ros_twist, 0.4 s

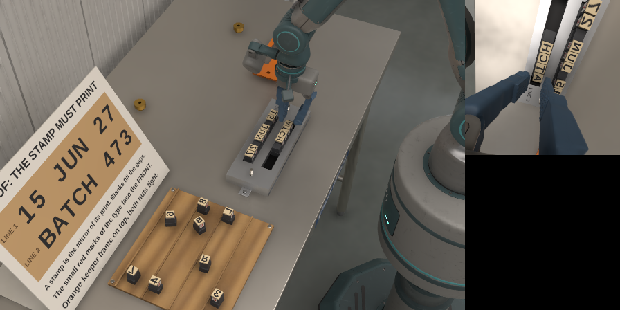R 421 -145 63, 1 -1 -100, 94 -33 2, 24. Base. Camera 446 913 1129, 6 -65 -76, -100 -10 0

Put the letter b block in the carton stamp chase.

twist: {linear: {x: 0.119, y: 0.202, z: 0.048}, angular: {x: -0.01, y: -0.01, z: -0.29}}
gripper: {position: 0.024}
cmd_vel: {linear: {x: 0.000, y: 0.000}, angular: {z: 0.000}}
